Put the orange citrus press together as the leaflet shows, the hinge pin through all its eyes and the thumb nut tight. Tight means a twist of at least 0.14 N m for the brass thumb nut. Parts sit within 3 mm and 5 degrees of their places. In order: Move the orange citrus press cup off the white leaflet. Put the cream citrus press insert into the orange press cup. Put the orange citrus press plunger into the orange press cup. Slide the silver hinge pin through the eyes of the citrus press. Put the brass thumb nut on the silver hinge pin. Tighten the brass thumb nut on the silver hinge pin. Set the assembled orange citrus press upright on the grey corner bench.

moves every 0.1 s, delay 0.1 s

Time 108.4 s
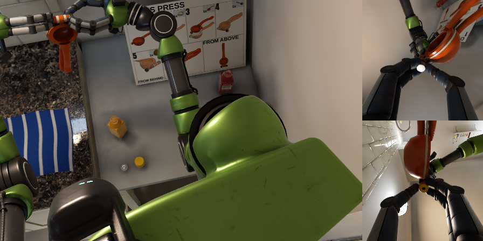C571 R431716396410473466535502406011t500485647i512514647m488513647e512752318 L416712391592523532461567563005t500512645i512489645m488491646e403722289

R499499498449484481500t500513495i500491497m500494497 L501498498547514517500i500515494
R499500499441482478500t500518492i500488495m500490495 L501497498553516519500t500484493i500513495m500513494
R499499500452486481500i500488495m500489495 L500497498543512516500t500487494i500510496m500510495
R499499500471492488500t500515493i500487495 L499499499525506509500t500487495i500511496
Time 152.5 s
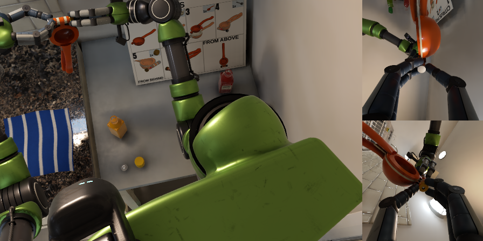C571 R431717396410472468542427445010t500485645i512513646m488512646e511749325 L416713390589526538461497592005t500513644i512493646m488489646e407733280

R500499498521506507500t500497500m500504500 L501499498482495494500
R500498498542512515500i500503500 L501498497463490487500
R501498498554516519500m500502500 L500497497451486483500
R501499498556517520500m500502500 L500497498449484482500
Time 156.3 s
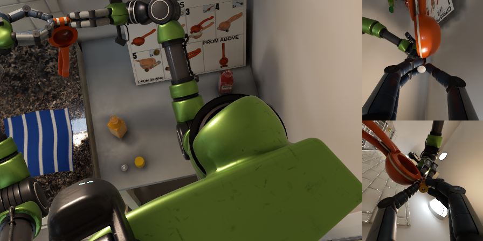C571 R431718395409473467541429443014t500484645i512513646m488516646e511750325 L416713390589526538461499592005t500513644i512493646m488489646e407733280

R503499499555517520500 L501497498450485483500
R503498500554517520500 L500497498451485483500
R501499501539513514500i500502500 L500498498464489488500
R500500501 L499498498480494493500
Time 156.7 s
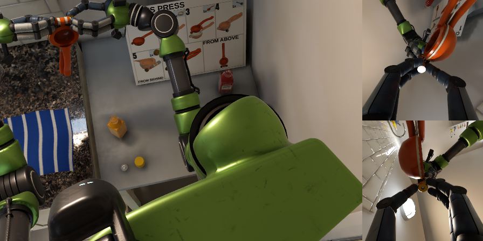C571 R431717395410473466537491407017t500482645i512515646m488517646e512752318 L417713390588529537453558566005t500513644i512493646m488489646e406727286

R500500499507503503500i500502500 L499499498493498498500
Rm500501500
Rt500499500i500501500
hold
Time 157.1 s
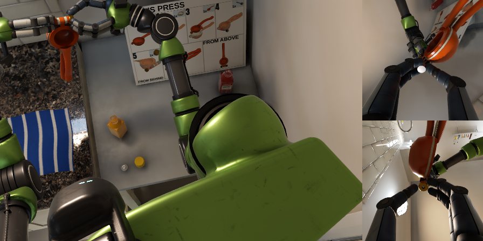C571 R431717396409473468533503406018t500482645i512517646m488517646e512753316 L417713390588530536453567558005t500513644i512493646m488489646e405724288

Ri500501500
Rt500499500
Rt500499501
Rt500503501i500496500m500495500
R499499498
R499499497500500499500t500505500 L500498498501500500500
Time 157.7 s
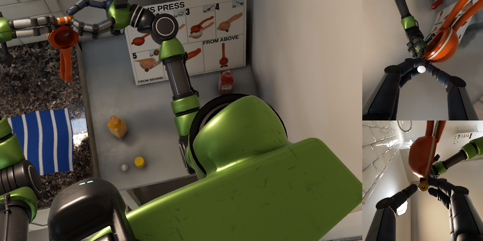C571 R431717396409473468533503406019t500481645i512518646m488517646e512753316 L417713390588530536453567558005t500513644i512493646m488489646e405724288

R499499497499500499500t500505500i500496500m500495500
R499499497493498497500t500505500i500496500m500495500 L500498498507502502500
R498499497477493492500t500500499i500496500m500501500 L500498498521506507500i500511495m500521489
R498499497461488486500t500505498i500498499m500497499 L500499498535510512500
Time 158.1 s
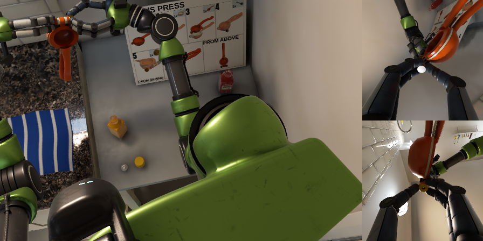C571 R431718396409473468533500406011t500485646i512514647m488513647e512753316 L417713390588530536453565560005t500513644i512493646m488489646e405725288

R498499497448484481500t500511495i500494497m500493496 L500499498547514516500
R498499498441483479500t500513495i500494497m500490496 L500499498553515518500t500483492m500520490
R499499499453487483500 L500499499542511514500t500488495i500507497m500516492
Rt500512495i500493497m500490496 L500499500524505508500
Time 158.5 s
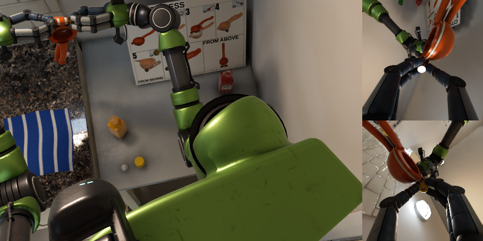C571 R431718395410473467543445428009t500486645i512512646m488513646e511751322 L417713390589527536458519589005t500513644i512493646m488489646e406731282

R500499499491498496500i500492497 L500499499
Lt500485494i500510496m500517492
Lt500483493i500511496m500519491
Lt500481491i500513495m500520490
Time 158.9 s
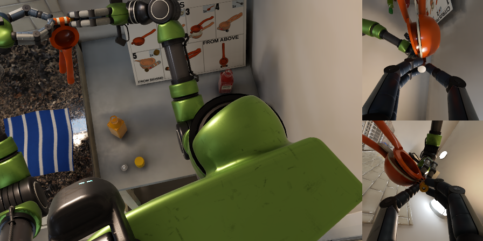C571 R431718396409473468541427446008t500487645i512512646m488512646e511750325 L416713390589526538461498592005t500513645i512493646m488490646e407733280

Rt500513495i500491497m500489496 Li500512495
Rt500514494m500488495
hold
Rt500513494
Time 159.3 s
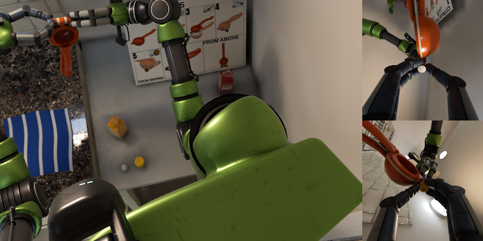C571 R431718396409473468541427445008t500487645i512512646m488513646e511750325 L416713390589526538461498592005t500513645i512493646m488490646e407733280

hold
Rt500511495i500492497m500490496
Rt500504499i500497499m500496499 L500498498501500500500
Rt500499500i500501500m500501500
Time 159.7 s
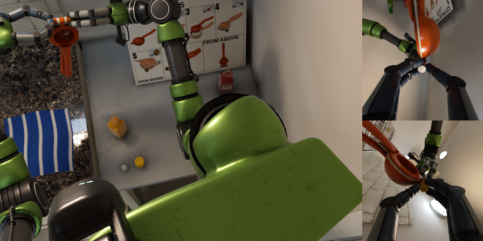C571 R431718396409473468541427445008t500487645i512513646m488513646e511750325 L416713390589526538461498592005t500513645i512493646m488490646e407733280

Rt500498500i500502500m500502500
R499499497503500501500t500497500i500503500m500503500 L501498498497499499500
R500499498521505507500t500496500i500504500m500504500 L501498497482495493500
R500499498542511515500t500493500i500508500m500507500 L501498497463490486500
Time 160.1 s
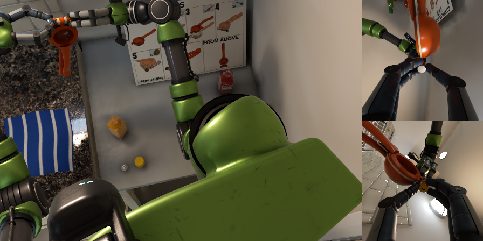C571 R431718396409473468541427445013t500485645i512514646m488515647e511750325 L416713390589526538461498592005t500513644i512493646m488490646e407733280

R501499498554516520500t500492501i500506501 L501498497452486483500
R501499499556517521500t500495501m500504500 L500498498450485483500
R502499500546515517500t500498500 L500498498458487486500
R501500501528510510500 L499498499474492491500
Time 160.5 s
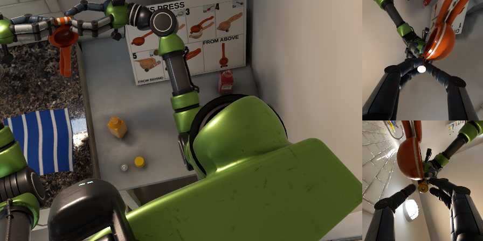C571 R431717395410473466539485409027t500477646i512521647m488521647e512752319 L417713389588529537453554570005t500513644i512493646m488490646e406728285

hold
hold
L500498497
hold
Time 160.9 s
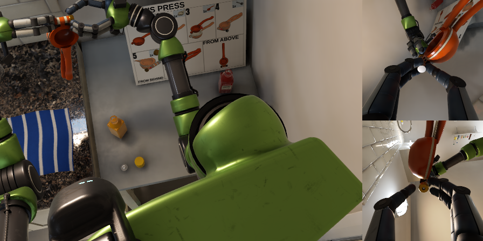C571 R431718396409473467533503406027t500477645i512521647m488521647e512753317 L417713390588530536454567558005t500513645i512493646m488490646e405724288

L500498497500500500500
hold
hold
R500498498t500502500i500497500m500497500
R501498497t500504500i500495500m500495500 L500499498501500500500
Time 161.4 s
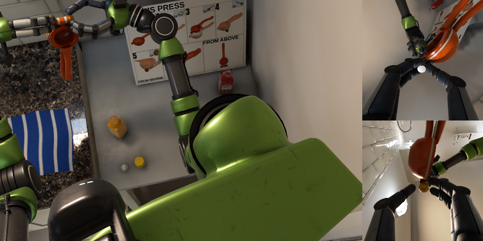C571 R431718396409473467533503406027t500477645i512521647m488521647e512753317 L417713390588530536453567558005t500513644i512493646m488490646e405724288

R501497497499500500500i500494500
R501498497t500504500i500494500m500495500
Rt500504500i500494500m500495500 L500498497501500500500
R500499497497499499500t500504500i500494500m500495500 L500498498504501501500
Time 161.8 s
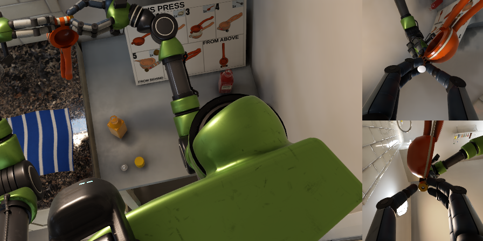C571 R431717396409473468533502406017t500482645i512515647m488516647e512753316 L417713390588530536453566559005t500513644i512493646m488490646e405725288

R499499497482494493500t500504500i500494500m500495500 L500498498518505506500
R498499497464489487500t500499500i500499499m500495500 L500499498533510512500
R498499498449485482500t500499500m500495500 L500499498547514517500t500482492
R499500498442483479500t500505498i500496498m500497498 L500499498554516519500t500488495i500507497m500515492
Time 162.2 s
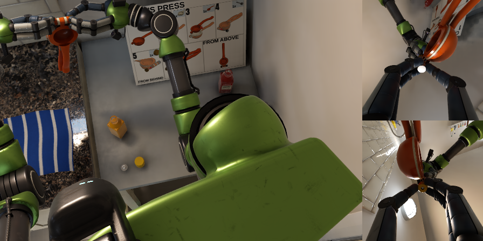C571 R431717395410473467540474412012t500483646i512511647m488512647e512752318 L417713390588529537454545576005t500513644i512493646m488490646e406727285

R499500499453487482500t500512496i500492498m500494497 L499499499544512515500
R500499499473492489500t500517493i500488496m500490495 L499499500526506508500
R500499499490497495500t500515494 Lt500487495i500508497
Rt500509497i500492497m500492497 L500498498t500485494i500510496m500517492
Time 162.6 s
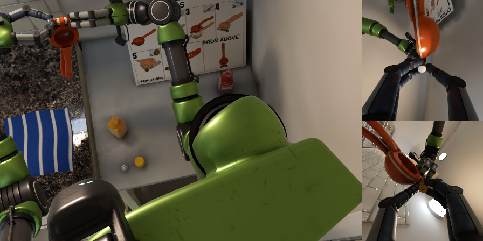C571 R431718395409473468542429443009t500485645i512510647m488512647e511750324 L416713390589526538462498592005t500514645i512492646m488490645e407732280

Lt500483492i500512495m500519491
Rt500509497 Lt500481491i500513494m500520490
hold
hold
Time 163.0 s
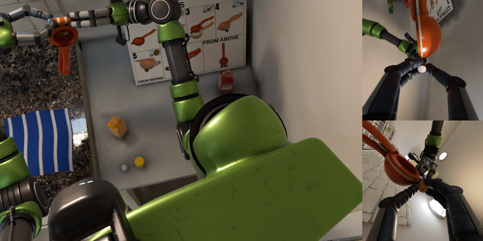C571 R431717395409473467541429443009t500485645i512511647m488512647e511750325 L417713390589526538462497592005t500513645i512493646m488490646e407733280

hold
Rt500508497i500493498m500493497
Rt500503499i500497499m500497499
Rt500499500i500501500m500501500
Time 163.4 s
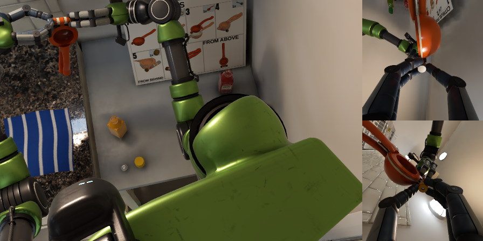C571 R431718395409473467541429443009t500485645i512511647m488512647e511750325 L416713390589526538462498592005t500513645i512493646m488490646e407733280

R500499498504501502500t500498500i500502500m500502500 L500498497497499498500
R500499498522506508500t500497500i500503500m500503500 L501498497480494493500
R501499498542512516500t500496500i500504500m500504500 L501498497462489486500
R501499499553516519500t500492500i500510499m500508500 L501498498451486483500
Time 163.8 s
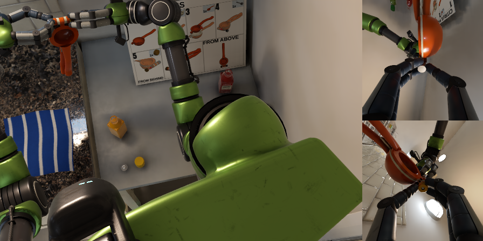C571 R431717395410473467543440433014t500482645i512513647m488514647e511750324 L417713390589527537459511590005t500513645i512493646m488490646e407732280

R501500500554517520500t500496500i500508499m500508499 L500498498450485482500
R501500501543515516500i500506500m500505500 L500498498459487486500
R500501501525509510500 L499498498475492492500
hold
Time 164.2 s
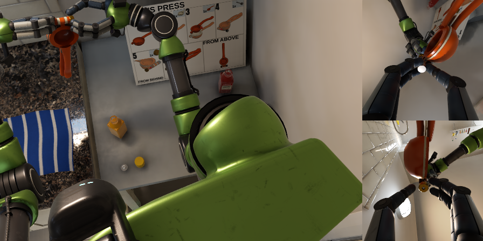C571 R431717396410473467536494407027t500477645i512521646m488521646e512752317 L417713390588529537453560565004t500513645i512493646m488490645e406726287

R500499498
hold
hold
hold
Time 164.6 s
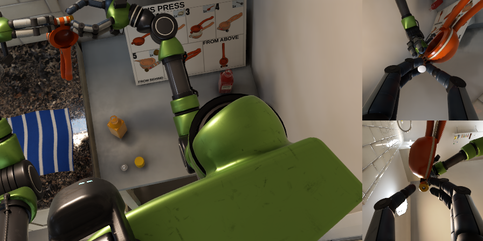C571 R431718396410473467533503406027t500477645i512522647m488522647e512753317 L417713390588530537453567557005t500513645i512493646m488490645e405724288

hold
hold
R500499497t500503500i500495500m500495500
R499498496t500504500m500494500 L500499498501500500500
Ri500495500
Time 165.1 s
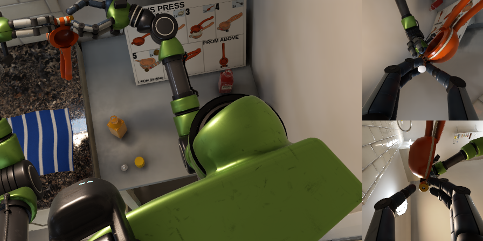C571 R431718396410473467533503406026t500478645i512521647m488521647e512753317 L417713390588530536453567558005t500513645i512493646m488490645e405724288

R500498497499500499500t500504501i500494500m500494500
R500499498t500504501i500495500m500494500 L500498498501501500500
R500499498496499498500t500505500i500494500m500494500 L500498498504501501500
R499499497482494494500t500506500i500494500m500494500 L500498498518505506500
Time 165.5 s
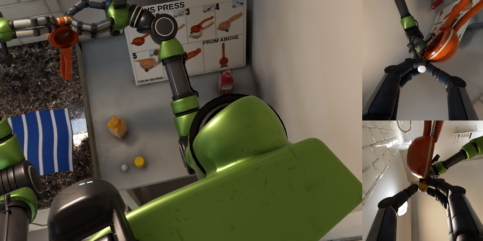C571 R431717396409473468533501406013t500483646i512514647m488513647e512753316 L417713390588530536453566559005t500513645i512493646m488490645e406725288

R499499497464489487500t500501499i500494499m500499499 L500499498534510512500
R499499497449485482500t500505498i500497499m500496498 L500499498548514517500t500482492i500512495m500519491
R499499498442483479500t500511495i500494497m500492496 L500499498555516519500t500484493i500510495m500517491
R499500499453487482500t500516493i500492495m500488495 L499499499544512515500t500488495i500507497m500514493
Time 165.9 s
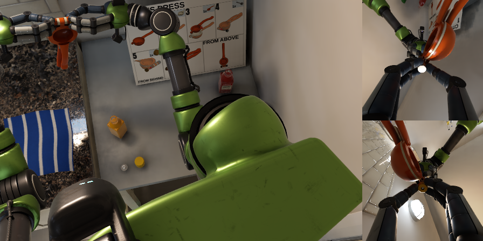C571 R431718395410472467541466416011t500484646i512511647m488512647e512752319 L417713390589529537454537581004t500513645i512493646m488491645e406729284

R499499499473492489500i500491496 L499499500526506508500
Rt500510496i500493497m500491497 Lt500487495i500508497m500515493
R500499498498499499500i500492497 L500498498t500485494i500510496m500517492
Rt500510496m500490496 Lt500483492i500513494m500518490
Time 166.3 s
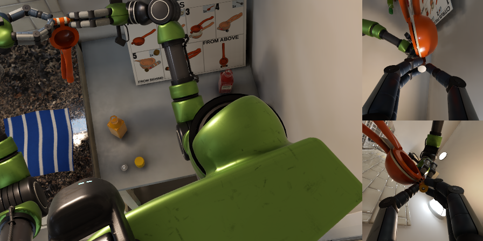C571 R431718395409473468542429443009t500486645i512512646m488512647e511750325 L416713390589526538462497592005t500514645i512492646m488490646e407733280

Lt500481491i500513494m500519490
hold
Rt500511496
Ri500491497m500489496
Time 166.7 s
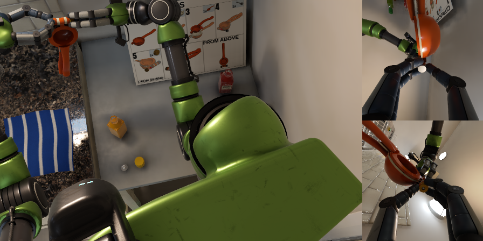C571 R431718395409473468542429443008t500486645i512512646m488512647e511750325 L416713390589526538462497592005t500514645i512493646m488491645e407733280

Rt500510496i500492497m500491496
Rt500504499i500497499m500496499
R500499498499500500500t500499500i500501500m500501500
R500499498500500500500t500498500i500502500m500502500
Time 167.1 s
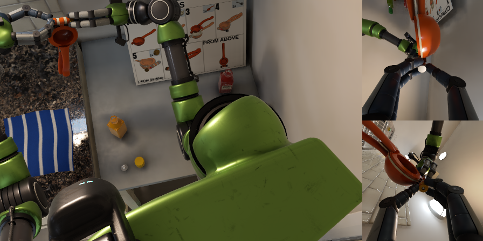C571 R431718395409473468542429443009t500485645i512512646m488512647e511750325 L416713390589526538462497592005t500513645i512493646m488491645e407733280

R500499498502501501500t500497500i500503500m500503500 L500498498499500499500
R500499498518505506500t500496500i500504500m500504500 L501499497484495494500
R501499498539511514500t500492500i500509500m500509500 L501499497464490487500
R501499499552515518500t500491500i500507500m500507500 L501498497452486483500
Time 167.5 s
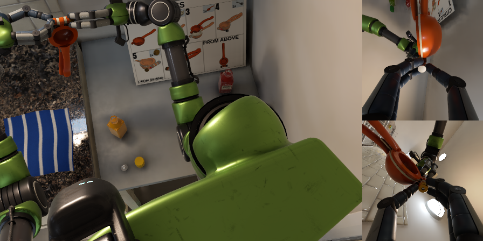C571 R431718395410473467542437435016t500482645i512515647m488516647e511750324 L417713390589526538459508591005t500513645i512493646m488491645e407732280

R502499499554517519500t500496500 L500497498449485482500
R501499500546515517500 L500498498456486485500
R500500500529511511500t500502500 L499498499472491491500
R500500500
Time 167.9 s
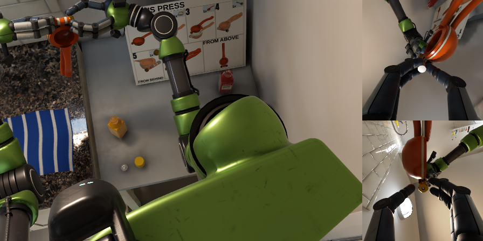C571 R431717396410473467535496407028t500476645i512521647m488522647e512752317 L417713390588529537453562563004t500513645i512493646m488491645e406726286

L499498498
hold
hold
hold
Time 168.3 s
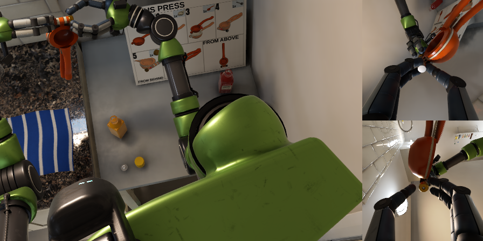C571 R431718396409473468532503405027t500478645i512522647m488522647e512753316 L416713390588530537453567558004t500513645i512493646m488491645e405724288

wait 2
R500499498500499500500t500502501i500497500m500496500
Rt500504500i500495500m500494499
R500498497500498500500t500504500
Rt500505500i500495500m500494500 L500498498501500500500
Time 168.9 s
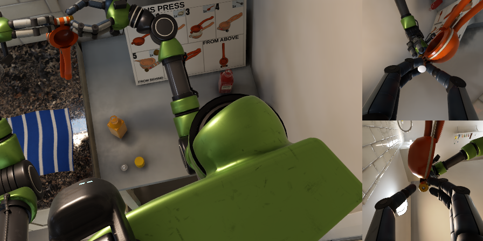C571 R431718396409473468533503406023t500479646i512520647m488519647e512753316 L416713390588530536453567558004t500513645i512493646m488491645e405724288

R499498498499499499500t500505500i500495500m500495500
R499499498496499498500t500505500i500495500m500496500 L500498498504501501500
R499499497481494493500t500505500i500495500m500495500 L500499498518506506500
R499499497464489487500t500499500i500495500m500499500 L500499498534510512500
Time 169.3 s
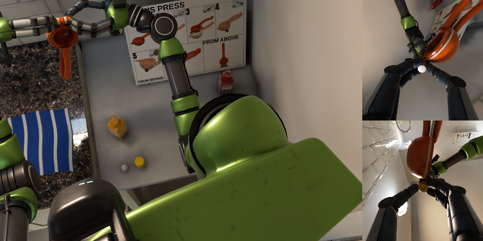C571 R431718396410473467534501406012t500484646i512514647m488514647e512753317 L417713390588530537453565559004t500513645i512493646m488491645e406725288

R499499497450485482500t500502499i500499499m500498499 L500499498547514516500i500512495m500518491
R499499498442483478500t500508496i500495497m500494497 L500499498554516518500t500487495i500507497m500514493
R499500499453487482500t500515494i500493497m500490496 L500499499544512515500
R499500500472492489500t500517493i500492497m500487495 L499499499526506508500i500508497
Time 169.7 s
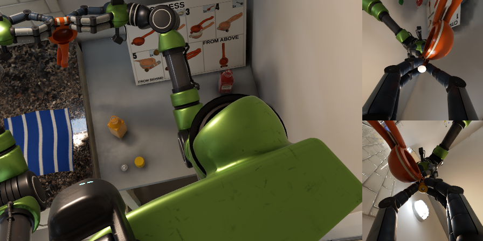C571 R431718395410472466544449426011t500484646i512511646m488514647e511751321 L417713390589528536458521588005t500513645i512493646m488491645e406731282

Rt500515494 Lt500486494i500510496m500515493
R500499498i500491497 L500498498t500483493i500512495m500517492
Rm500486494 Lt500481491i500513494m500518491
hold
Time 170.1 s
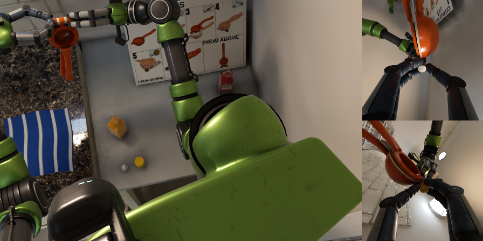C571 R430718396410472467542428444009t500487645i512511646m488514647e511750325 L416713390589526537462498592005t500514645i512493646m488491645e407733280

hold
Li500513494
Rt500509497i500495498m500491497
R500499498500500499500t500502499i500499499m500498499 L500498498501500500500
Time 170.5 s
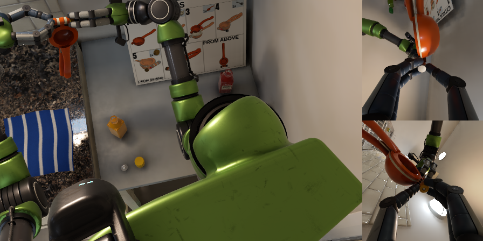C571 R430718395410472467542429444008t500487645i512511646m488514647e510749325 L416713390589526537462498592005t500513645i512493646m488491645e407733280

Rt500499500i500501500m500501500
R500498498501500500500t500498500i500502500m500502500
R500498498508502503500t500497500i500503500m500503500 L501498497494498498500
R501498498527508510500t500494500i500507500m500505500 L501499497476493491500
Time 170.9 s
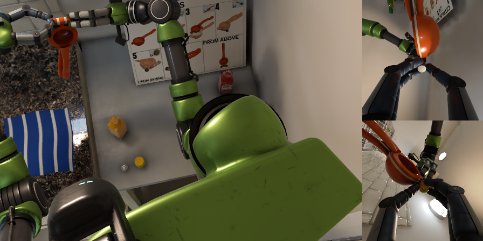C571 R430718395410473467542428444012t500485645i512512646m488516647e510749325 L416713390589526538462497592005t500513645i512493646m488491645e407733280

R501498497545514516500t500491500i500510500m500506499 L501499497458488485500
R502499498554517519500t500493500i500508500 L500498498449485482500
R502499499554518519500t500497501i500504501m500502500 L500497498449485483500
R501499500539514514500 L500498498463488488500
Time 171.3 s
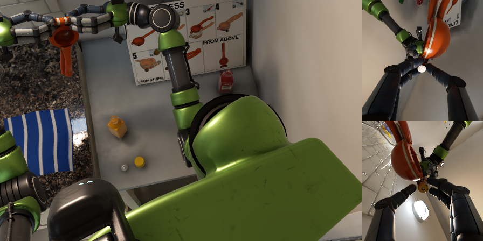C571 R431717395410473466542466415026t500477645i512520646m488521646e512752319 L417713390589528537455538581004t500513645i512493646m488491645e406729283

R500500500521509508500t500501500 L499498499480493493500
hold
hold
L500498497
